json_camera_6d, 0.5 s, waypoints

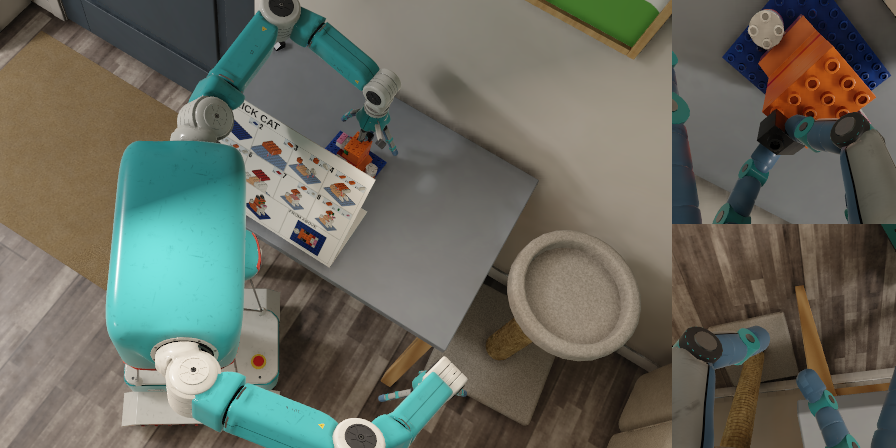R 199 400 1652, -11 39 91, -8 -92 38, 29, tips 0 -21 123, 96 0 109, 0 21 123, -96 0 108. L 83 -231 1844, -11 39 92, -58 72 -38, 9, tips 0 10 122, 85 0 118, 0 -12 122, -76 0 122. Base. Camera 1732, 11 -39 -92
{"right": {"position": [0.199, 0.400, 1.652], "rotation": [-0.991, 0.029, -0.132, -0.078, -0.920, 0.384], "gripper": 0.029, "thumb": [0.000, -0.021, 0.123], "index": [0.096, 0.000, 0.109], "middle": [0.000, 0.021, 0.123], "ring": [-0.096, 0.000, 0.108]}, "left": {"position": [0.083, -0.231, 1.844], "rotation": [0.804, 0.576, -0.146, -0.584, 0.720, -0.376], "gripper": 0.009, "thumb": [0.000, 0.010, 0.122], "index": [0.085, 0.000, 0.118], "middle": [0.000, -0.012, 0.122], "ring": [-0.076, 0.000, 0.122]}, "base": [0.000, 0.000, 0.000]}

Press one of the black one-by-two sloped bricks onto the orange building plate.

{"right": {"position": [0.199, 0.400, 1.652], "rotation": [-0.991, 0.021, -0.130, -0.070, -0.920, 0.386], "gripper": 0.030, "thumb": [0.000, -0.021, 0.123], "index": [0.096, 0.000, 0.109], "middle": [0.000, 0.022, 0.123], "ring": [-0.096, 0.000, 0.108]}, "left": {"position": [0.082, -0.228, 1.847], "rotation": [0.806, 0.574, -0.145, -0.582, 0.721, -0.376], "gripper": 0.000, "thumb": [0.000, -0.016, 0.100], "index": [0.085, 0.000, 0.118], "middle": [0.000, 0.025, 0.087], "ring": [-0.076, 0.000, 0.122]}, "base": [0.000, 0.000, 0.000]}
